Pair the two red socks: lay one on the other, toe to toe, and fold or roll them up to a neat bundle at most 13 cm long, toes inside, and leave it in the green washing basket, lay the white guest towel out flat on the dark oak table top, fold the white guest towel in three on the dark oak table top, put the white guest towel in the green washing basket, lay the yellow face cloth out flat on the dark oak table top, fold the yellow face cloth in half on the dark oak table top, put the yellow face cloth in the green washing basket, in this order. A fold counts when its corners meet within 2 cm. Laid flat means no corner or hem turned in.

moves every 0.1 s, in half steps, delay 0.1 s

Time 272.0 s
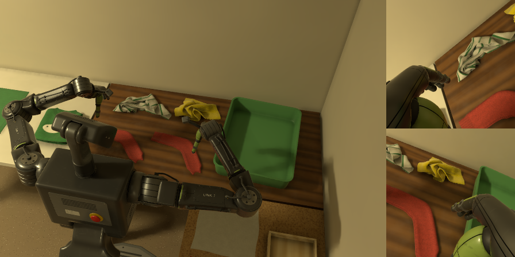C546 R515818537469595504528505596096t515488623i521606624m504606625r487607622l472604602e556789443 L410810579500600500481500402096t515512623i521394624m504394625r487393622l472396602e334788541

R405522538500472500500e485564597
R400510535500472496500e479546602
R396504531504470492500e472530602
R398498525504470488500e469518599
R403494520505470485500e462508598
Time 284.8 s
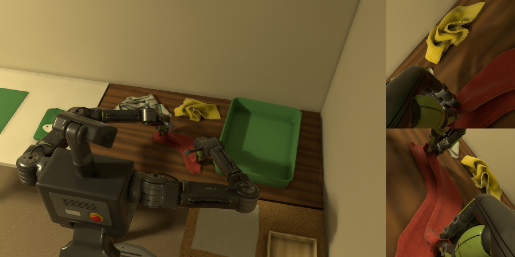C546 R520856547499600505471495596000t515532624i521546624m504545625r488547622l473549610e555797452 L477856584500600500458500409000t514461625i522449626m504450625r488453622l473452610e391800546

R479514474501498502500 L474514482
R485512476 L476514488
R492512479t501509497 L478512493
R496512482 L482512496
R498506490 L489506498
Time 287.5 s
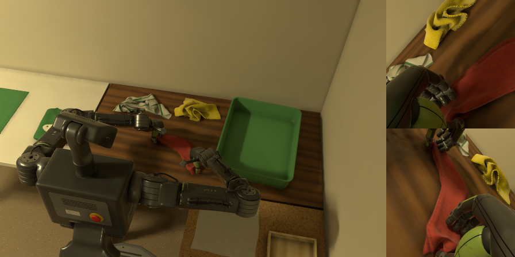C546 R516862537498600506470494595042t515518624i521576625m504575626r487575622l473576609e556794446 L469861580500600500458500409028t515475624i521431625m504432625r488433622l472431609e382803547

R502498493
R502496493
R500496494
R498494494 L497494499
R498478494 L496476500
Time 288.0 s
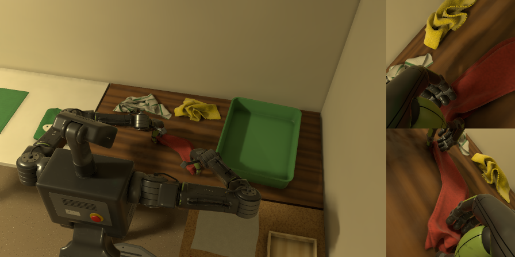C546 R516862536498600505470494595044t515517624i521576625m504577625r487577622l473579609e556793444 L469861580500600500458500409029t515475624i521431625m504432625r488431621l473429609e382803547

R499460496t500499500l500501500 L492456501t500503500i500496500m500496500r500496500l500496500
R498460501 L474448510500502500500e476468509
R496470501 L454448519500504500500t500503500e455464511
R495482504 L432454530500504500500
R495490504 L419456535500504500500
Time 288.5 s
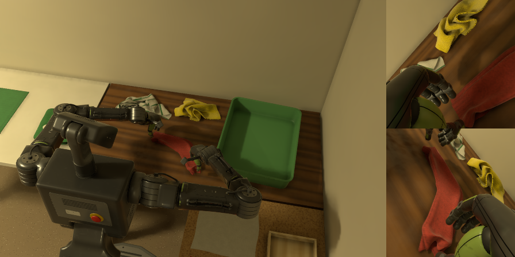C546 R516855535498600506470494595045t515517624i521576625m504577625r487577622l473579609e556790443 L464851582500600500457500410035t515478624i521428625m504428625r488427621l473426609e376797549

R497492503 L414454539500506500500
R497492503502500499500 L414454539500506500500
R497492503 L414454539500506500500e429476493
R497492503 L413454537e432474489
R497492503 L413454537498504501500e437474487
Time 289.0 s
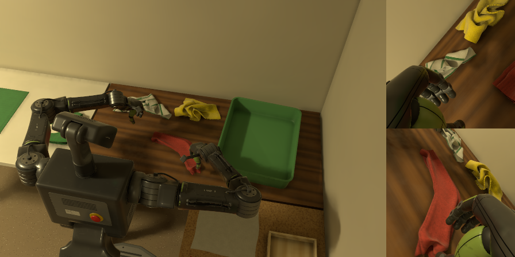C546 R516853537498600506470494595045t515517624i521576625m504577625r487577622l473579609e556791444 L444841592500600501453501412036t515478624i521428625m504428625r488427621l473426609e356791549

R497494503 L420458537500506500500
L448472522
hold
hold
L500500500
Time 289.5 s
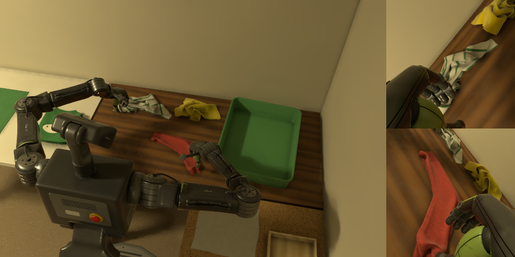C546 R515852538498600506470493595045t515517624i521576625m504577625r487577622l473579609e556792444 L426831600500600501449501414036t515478624i521428625m504428625r488427621l473426609e344787546

R497502499
R495522498
R494542496
R495544498
R497534497503500501500
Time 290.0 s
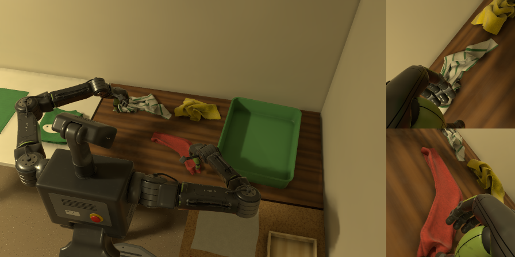C546 R515855537498600506470494595045t515517624i521576625m504577625r487577622l473579609e556793445 L426832600500600501449500414036t515478624i521428625m504428625r488427621l473426609e344787546

R497524497
R497518497
R497510499
hold
hold
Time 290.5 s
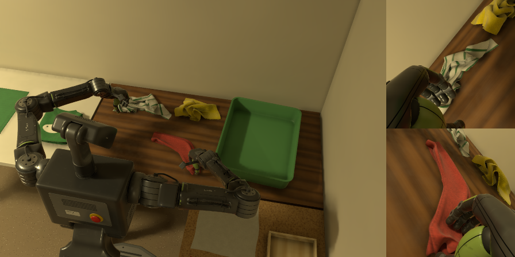C546 R515863537498600507470492595045t515517624i521576625m504577625r487577622l473579609e556795446 L426832600500600501449501414036t515478624i521428625m504428625r488427621l473426609e344787546

R498502501t500505500i500495500m500495500r500495500l500495500
R499502503
R497502503i500495500m500495500r500495500l500495500
R497502503t500505500i500495500m500495500r500494500l500495500
R497502503t500505500i500495500m500495500l500495500
R497502503i500495500m500495500r500494500l500495500
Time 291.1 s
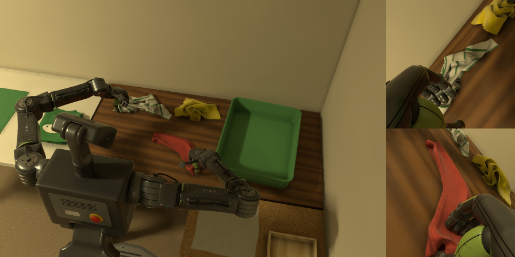C546 R515863538498600507470493595038t515518624i521571625m504571625r487572622l473574609e555796447 L426832600500600501449501414036t515478624i521428625m504428625r488427621l473426609e344787546

R497502503t500506500i500495500m500495500r500494500l500495500
R497502503t500506500i500495500m500495500r500494500l500495500
R497502503t500507500i500495500m500495500r500494500l500495500
R497502503t500507500i500494500m500495500r500494500l500495500
R497502503t500508500i500494500m500495500r500494500l500495500
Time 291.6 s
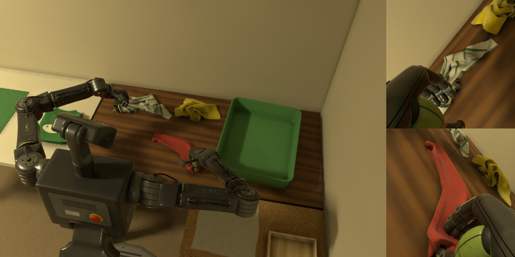C546 R514863539498600507470493595026t515522625i521563626m504563625r487561622l472565609e555796448 L426832600500600501449500414036t515478624i521428625m504428625r488427621l473426609e344787546

R497502503t500508500i500494500m500494500r500494500l500495500
R497502503t500508500i500494500m500494500r500494500l500495500
R497502503t500508500i500493500m500494500r500494500l500495500
Rt500508499i500493499m500494499r500494499l500495500
R498502501t500508499i500493498m500494499r500495499l500495500
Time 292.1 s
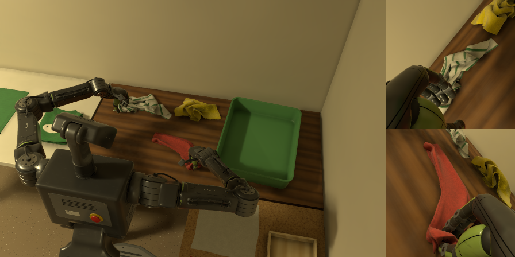C546 R514863541498600507470492595007t515533625i521554626m504555626r487552622l472557609e555797449 L426832600500600501449500414036t515478624i521428625m504428625r488427621l473426609e344787546

R498502501t500508499i500494498m500494499l501495500
R498502501t500503499m500495500l501495500
R498502501t500507498i500497499m500499499
Rt501513496i499495498m501498498
Rt501518495i499493498m501497498
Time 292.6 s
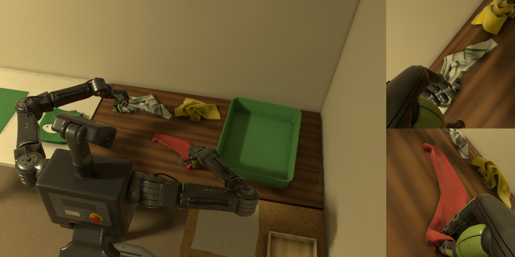C546 R514863542498600507470492595001t515534626i521550625m503550626r487547621l473550609e555798450 L426832600500600501449501414036t515478624i521428625m504428625r488427621l473426609e344787546

R499500498t501518495
hold
Ri499492497
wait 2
R490480508497494497500
R484458519492488496500
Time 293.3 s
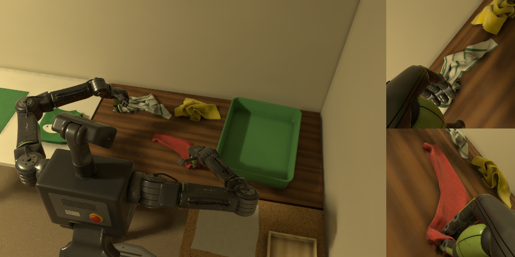C546 R514863542498600507470493595000t515536626i521551626m504551626r487547621l473549609e555798450 L426832600500600501449500414036t515478624i521428625m504428625r488427621l473426609e344787546

R478446526492486496500e499496537
R475444524494484496500m500495498e496500540
R473448530497480497500e494508545
R468458535495476498500
R461464545497472499500i499491497
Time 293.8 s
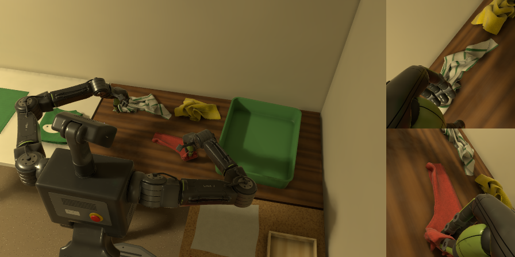C546 R507850549500600501455499589000t515537625i521551626m504551626r487547621l473549609e554799459 L426832600500600501449500414036t515478624i521428625m504428625r488427621l473426609e344787546

R454472549500468500500
R453484552500466500500
R456498549501466497500
R456510547502468499500
R457520546500470500500
